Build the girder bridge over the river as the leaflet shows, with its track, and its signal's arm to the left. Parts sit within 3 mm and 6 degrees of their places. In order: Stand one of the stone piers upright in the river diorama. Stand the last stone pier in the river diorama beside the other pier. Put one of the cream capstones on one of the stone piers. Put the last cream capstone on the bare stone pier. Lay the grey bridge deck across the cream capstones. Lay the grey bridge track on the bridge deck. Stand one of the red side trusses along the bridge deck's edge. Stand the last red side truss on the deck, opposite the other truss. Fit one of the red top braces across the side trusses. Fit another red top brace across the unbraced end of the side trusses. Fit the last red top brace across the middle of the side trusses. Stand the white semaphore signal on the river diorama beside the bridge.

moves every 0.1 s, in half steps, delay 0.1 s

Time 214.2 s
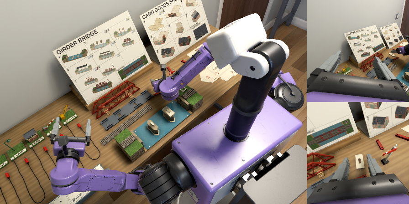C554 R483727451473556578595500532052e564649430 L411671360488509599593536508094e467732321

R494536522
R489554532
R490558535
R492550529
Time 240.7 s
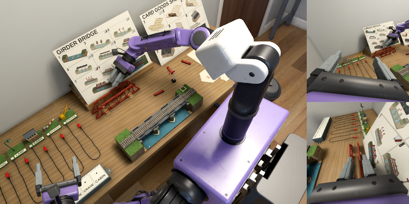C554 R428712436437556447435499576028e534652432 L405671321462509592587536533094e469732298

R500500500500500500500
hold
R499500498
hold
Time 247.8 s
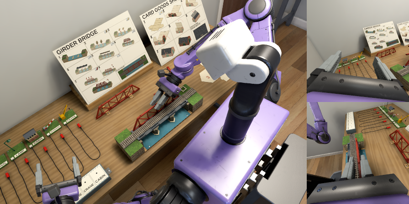C554 R480708395437556446435500576020e582629437 L405671321462509592587536533094e469732299

R511466517
R496456537
R471460554500500500504
R436474571
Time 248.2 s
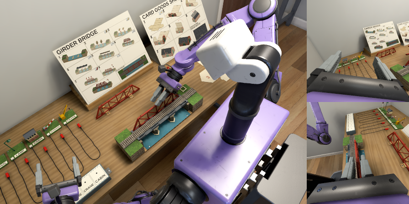C554 R480702399437556447435500576023e584625435 L405671320462509592587536533094e469732299

R411488581502500499505
R393500584e407520512
R388510584502500499500e400530512
R387516579
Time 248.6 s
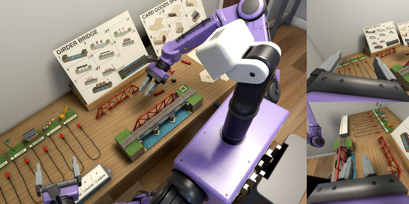C554 R467701411437557447435500576028e575626436 L405671321462509592587536533094e469732299

R384524576503500500500
R382530570
R383538564
R394546550
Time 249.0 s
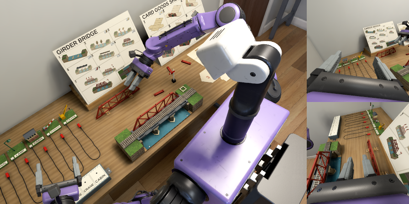C554 R448705423438558447435500576028e557633437 L405671321462509592587536533094e469732299

R412548534
R442538517
hold
hold
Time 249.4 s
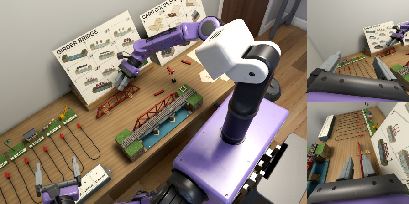C554 R435712428438558447435500576028e542643435 L405671321462509592587536533094e469732299

hold
hold
hold
R498500501
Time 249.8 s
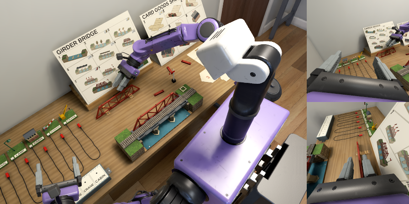C554 R434712428438558447435499576028e541645434 L405671321462509592587536533094e469732299

hold
R500500500
hold
hold
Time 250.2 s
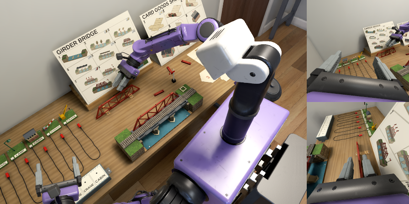C554 R434712428438558447435499576028e541645434 L405671321462509592587536533094e469732299

hold
R489524493500502497500
R479548486
R473562478
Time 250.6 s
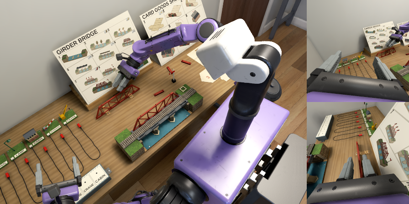C554 R433715428438558448435500576028e539646434 L405671321462509592587536533094e469732299

R474558480
R481544482
R486530488
R492518493
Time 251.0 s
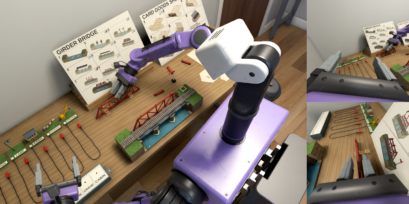C554 R430723425438558448436500576028e536651433 L405671321462509592587536533094e469732299

hold
hold
R499500498500500500472
hold
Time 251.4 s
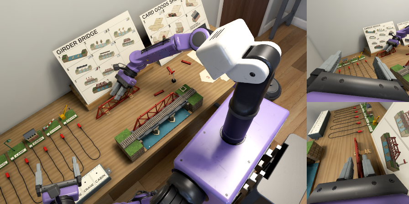C554 R429724424438558448436500577028e534653432 L405671321462509592587536533094e469732299

hold
hold
hold
hold
R503480500
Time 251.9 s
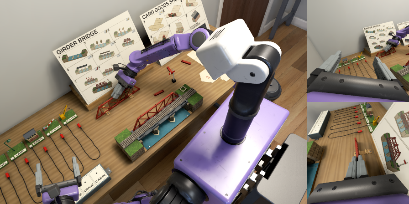C554 R429724424438558448436500577005e534653432 L405671321462509592587536533094e469732299

R503458500
R511430494
R522412485
R542400472
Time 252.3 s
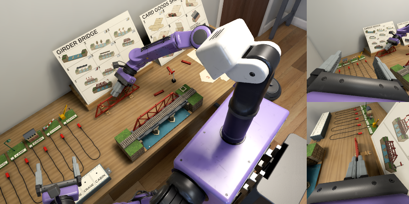C554 R429719424438558448436500577005e535649432 L405671321462509592587536533094e469732299

R559398459
R576404448
R590412439
R598422433
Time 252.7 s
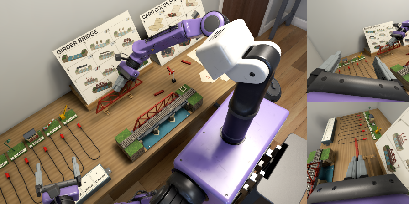C554 R437703419437558448436500577005e545634432 L405671321462509592587536533094e469732299

R605430430
R608440427
R611446425e612448483
R613456424e614458479
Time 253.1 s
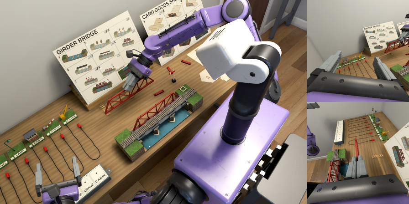C554 R453692408437558448436500577005e562621431 L405671321462509592587536533094e469732299

R615466422
R617480423
R616498424
R605530433
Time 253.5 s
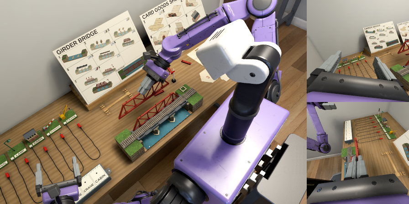C554 R471685396437558448436500577005e580615427 L405671321462509592587536533094e469732299

R588562443
R558582464
R532588480
R512580493
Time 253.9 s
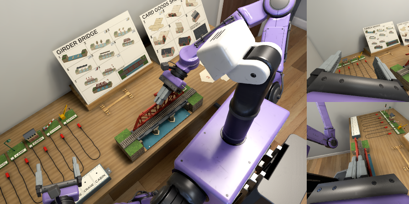C554 R486694386437558448436500577005e591619429 L405671320462509592587536533094e469732298

R503566498
R500544500
hold
hold
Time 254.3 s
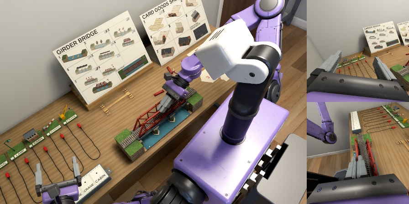C554 R487704386438558448436500577005e588624433 L405671321462509592587536533094e469732298

hold
hold
R502502499
R503504500
R503508500
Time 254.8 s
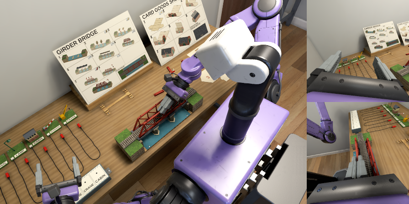C554 R487705386438558448436500577005e587624434 L405671321462509592587536533094e469732298

R500512500
R500516500
R500518500
R500514500
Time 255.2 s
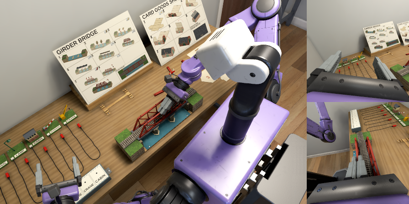C554 R487707386438558448436500577005e587626435 L405671321462509592587536533094e469732298

hold
hold
hold
hold
R500504500502500499515
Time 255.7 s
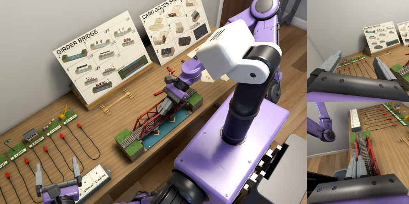C554 R487708386438558448436500577005e586627436 L405671321462509592587536533094e469732299

hold
hold
R500500500500500500500
hold
hold
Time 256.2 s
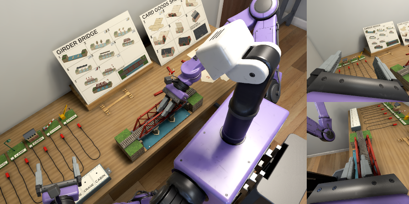C554 R487709386438559448436500577020e586626435 L405671321462509592587536533094e469732298

R508482507
R518460514500500500505
R527434522
R531416524500500500515
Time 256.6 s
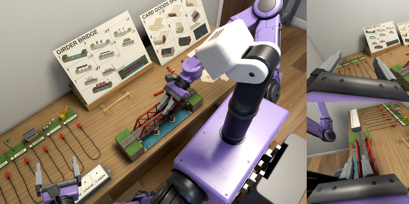C554 R489705387438559448436500577025e588625434 L405671321462509592587536533094e469732298

R529410521e577468449
R523410513499498498500e588526486
R517414512e593584524
R518412516500500500500e591624541
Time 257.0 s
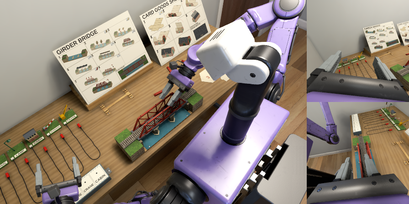C554 R493691390438558447435500576039e600620427 L405671320462509592587536533094e469732299

R521406527e575628537
R520420525e550600524
R512448519
hold
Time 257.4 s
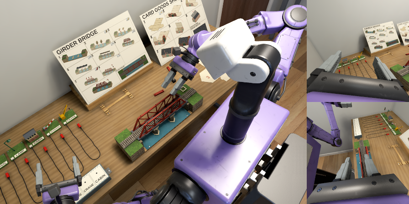C554 R496677393438558448435500576039e613638432 L405671321462509592587536533094e469732299

hold
hold
hold
hold
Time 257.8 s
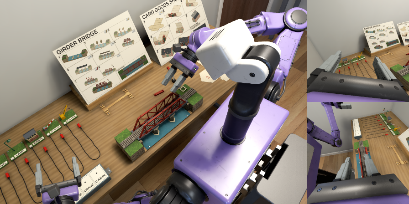C554 R497676394438559448435500576039e614641433 L405671321462509592587536533094e469732299

R496496501497502502500
R484486502493504508500
R467472510485510517500e494500502
R447456524477516526500e491498505
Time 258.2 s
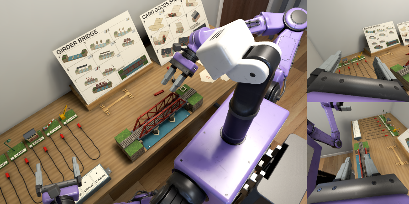C554 R495674394435555447437500578039e614642433 L405671321462509592587536533094e469732299

R429442546472526535500e488500507
R414434575470538539500e483502511
R407434614469554542500e483504511
R406448656473568539500e480506513
